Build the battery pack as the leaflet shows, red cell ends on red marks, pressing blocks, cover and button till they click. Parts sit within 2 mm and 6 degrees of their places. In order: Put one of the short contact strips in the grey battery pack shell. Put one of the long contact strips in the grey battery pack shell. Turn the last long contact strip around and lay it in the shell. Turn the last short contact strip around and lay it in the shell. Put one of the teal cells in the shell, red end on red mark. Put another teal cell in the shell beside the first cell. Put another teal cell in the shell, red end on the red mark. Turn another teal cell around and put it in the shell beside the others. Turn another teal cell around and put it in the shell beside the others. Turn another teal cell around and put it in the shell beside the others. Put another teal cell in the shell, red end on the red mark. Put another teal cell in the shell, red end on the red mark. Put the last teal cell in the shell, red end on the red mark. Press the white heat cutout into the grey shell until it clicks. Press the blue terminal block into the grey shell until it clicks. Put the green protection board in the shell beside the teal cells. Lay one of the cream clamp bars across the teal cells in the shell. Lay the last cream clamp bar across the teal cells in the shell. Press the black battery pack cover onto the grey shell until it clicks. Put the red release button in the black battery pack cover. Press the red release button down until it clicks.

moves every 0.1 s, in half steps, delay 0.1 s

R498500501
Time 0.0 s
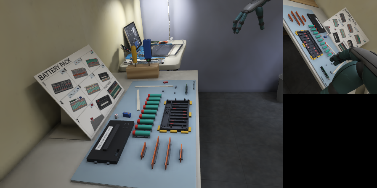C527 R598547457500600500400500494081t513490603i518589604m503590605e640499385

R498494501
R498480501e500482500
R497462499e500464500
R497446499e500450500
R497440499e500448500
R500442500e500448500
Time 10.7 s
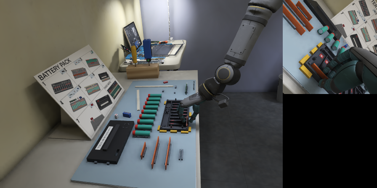C527 R528613412488599507403487520013t512526605i518552606m503552605e602504414

R481460469
R463462438497500499500
R445474409
R436484396496502497500e455502429
R433494391496502497500e453512428
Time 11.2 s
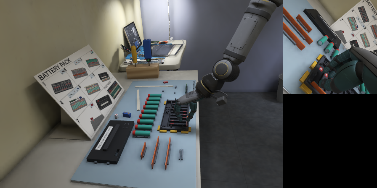C527 R522606401489599506403488520013t512526605i518552606m503552605e598500402

R433498391494502497500
R436498396
R443500406495502498500
R459506431
R475512457497502499500
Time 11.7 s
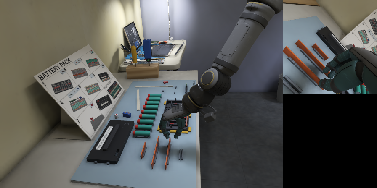C527 R508606378491600503403490522013t512526605i518552606m503552605e589505388

R488510482
hold
hold
hold
hold
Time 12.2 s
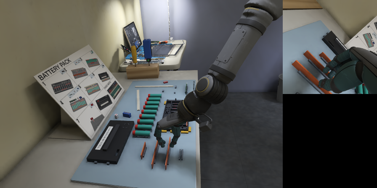C527 R506608374491600502403491522013t512526605i518552606m503552605e588507387

R499518503
R499536503
R499542503
R499532503t500505500i500496500m501497500
Rt500507500i500494500m501494500
Rt500507500i500494500
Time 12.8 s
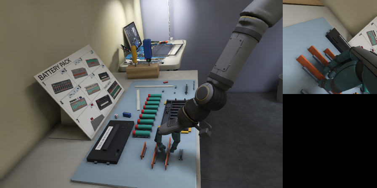C527 R506614375491600502403491522010t512528605i518551606m503551606e585511388

R500500500t500507499i500493499m500494499
hold
Rt501506498i499497499m500499499
Rt501509497i499496498m500499499
hold
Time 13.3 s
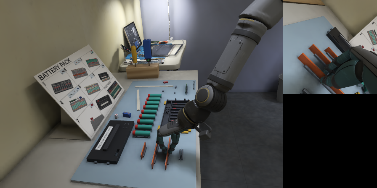C527 R506614375491600502403491522000t512533605i518545606m504546605e585511388

Rt501509497i499494498m500497499
hold
R498496501
R498484501
R501470506
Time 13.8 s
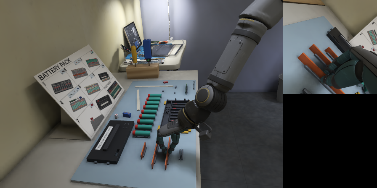C527 R506614375491600502403491522000t512534605i517545606m503546605e585511388

R513454529
R526450558497500499500e539454531
R541462589496500500500e546458557
R549480610495500503500
R556494622495500503500
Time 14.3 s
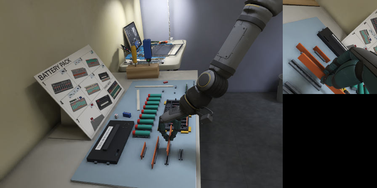C527 R510606385491600501403491523000t512534605i517545606m503546605e593503396

R558498626493500504500
R558498626493500504500
R558500626493500504500
R558500626495500503500
R557500624495500503500
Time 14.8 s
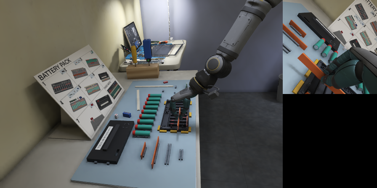C527 R523605412488599496403489523000t512534605i517545606m503546605e607503417

R553502617495500503500
R548506604496502505500
R533514575496502505500
R519518544
R507516517496500502500
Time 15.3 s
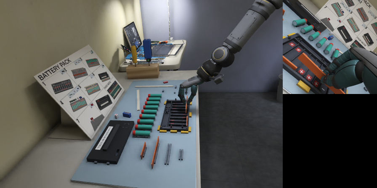C527 R533607434485599493404487524000t512534605i517545606m503546605e621509431

hold
hold
hold
Rt500508497i500495498
R498504501
R497510499
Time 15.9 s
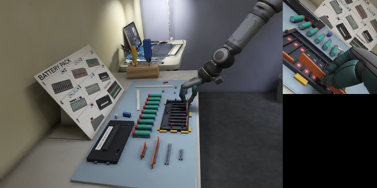C527 R533608435484598491404487524000t512534605i517545606m503546605e621510432

R499512498
R501510497
R504506498502500499500
R504508498504500498500
R502510499505500497500
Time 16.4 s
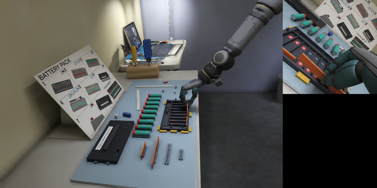C527 R533610435485598492404487524000t512534605i517545605m503546605e621511433

R500512500508500498500
R499514498512502496500
R498512496516500496500e475494484
R498508496514500497500
R499504498508500498500
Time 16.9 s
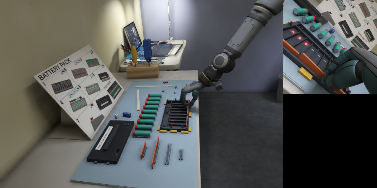C527 R533613434487599500404487523000t512534605i518545605m503546605e616511430

hold
hold
hold
Rt500504499i500497499m500498499
Rt499500500i500499500m500499500
Rt500499500i500501500m500501500
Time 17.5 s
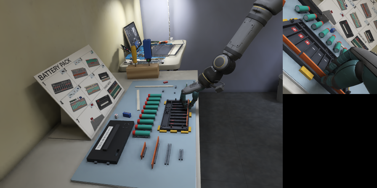C527 R533613434487599502404487523000t512534605i518545606m503546605e616510430

Rt500498500i500502500m500502500
Rt500498500i500503500m500503500
Rt500497500i500503500m500503500
Rt501494500i500505500m500504500
Rt501493500
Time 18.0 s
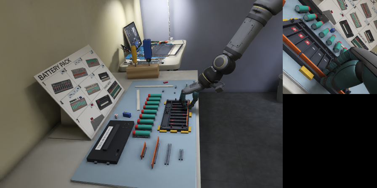C527 R534613434487599502404487523006t511531605i518549606m503549606e616510430

Rt501495500
Rt500499500
Rt500501500
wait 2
R500488500
R500476500
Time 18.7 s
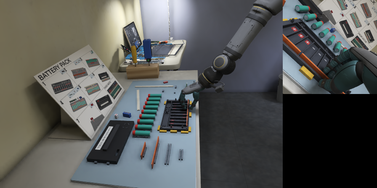C527 R533613434487599502404487523013t512527605i518552606m503552606e616510430

R500466500
R499468498
R499478498
hold
hold
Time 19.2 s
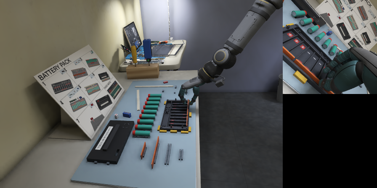C527 R534608434487599502404487523013t512527605i518552606m503552606e617506427

hold
B501499500
B506494500
R498500501 B517484500
B529473500
B537465500
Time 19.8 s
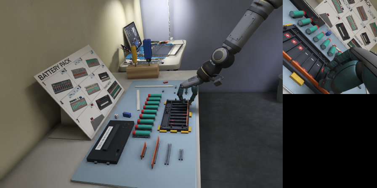C527 R529607438487599502404487523013t512527605i518552606m503552606e610506432

B541462500
B540463500
B534468500
B524476500
B512488500
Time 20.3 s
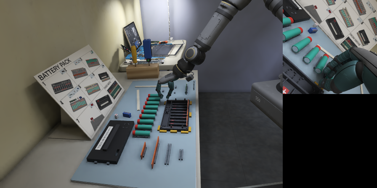C527 R508608455488599502404487523013t512527605i518552606m503552606e592506448

hold
hold
hold
hold
hold
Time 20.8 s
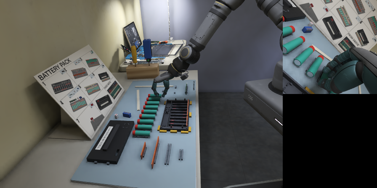C527 R507608457487599502404487523013t512527605i518552606m503552606e591506449

hold
R498498479
R493498454
R486498414
R481498383499500498500
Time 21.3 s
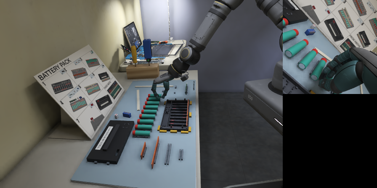C527 R506607450487599502404487523013t512527605i518552606m503552606e588504446

R480496364
R479496355501498497500e445478427
R479496355e450484427
R479496355501500497500e450490427
R479496355e454496427
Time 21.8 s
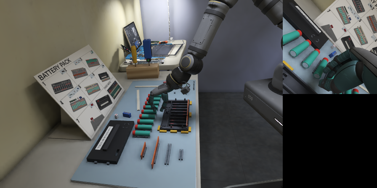C527 R502607419489599502403488523013t512527605i518552606m503552606e577500431

R479496355499500498500e455502429
R479496355499498498500e457508432
R480494356501498497500e458514434
R482496367
R484500384501500497500
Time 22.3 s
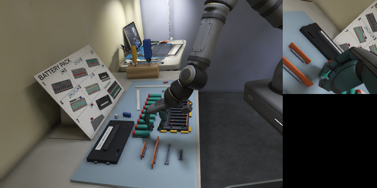C527 R497606388490599503403490522013t512527605i518552606m503552606e567502416

R488506418499500498500
R493512449
hold
R499506494
hold
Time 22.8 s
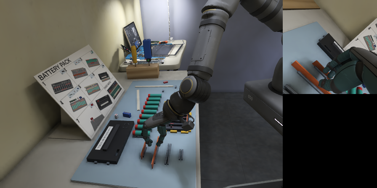C527 R496608377491600502403491523013t512527605i518552606m503552606e563505410

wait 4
R499498503
hold
hold
hold
R501518502499500498500
R501534502
R501540502
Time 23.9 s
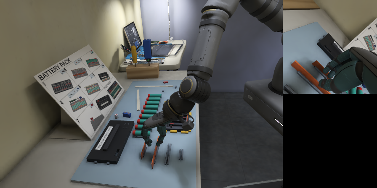C527 R496609377491600502403491522013t512527605i518552606m503552606e562507411

R500532500t500504500i500496500m500497500
R501518502t500506500i500494500m500494500
Ri500493500
Rt500506500i500493500m500494500
Rt500505500i500494500m500495500
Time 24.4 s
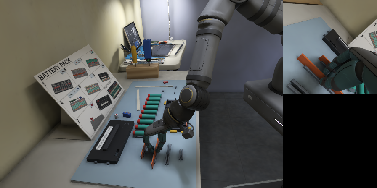C527 R496614377492600502403491522002t512532605i518547606m503547606e560509410

Rt500503499i500497499m500499499
Rt501507497i499495497m500498498
Rt501508496i499497498
Rt501512496i500495498m500496499
Rt501511497
